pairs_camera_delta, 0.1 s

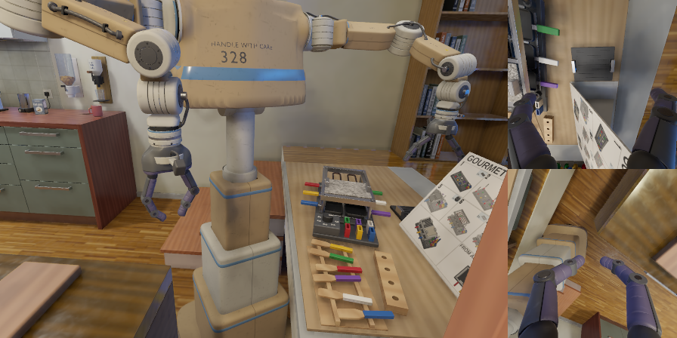R -170 90 561, -3 94 35, -86 15 -48, 23, tips 0 -20 146, 0 20 146. L 613 -24 925, -3 93 35, 100 5 -3, 126, tips 0 92 134, 0 -92 135. Base. Camera 515, 3 -94 -35

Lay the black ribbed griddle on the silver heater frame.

R: position x=+0 y=+0 z=+0 grip=-1 thumb thumb_x=+0 thumb_y=+1 thumb_z=-1 index index_x=+0 index_y=+0 index_z=-1 | L: position x=-1 y=+52 z=+21 rotation rx=-0.1 ry=+0.7 rz=-0.4 thumb thumb_x=+0 thumb_y=+0 thumb_z=+1 index index_x=+0 index_y=+0 index_z=+0
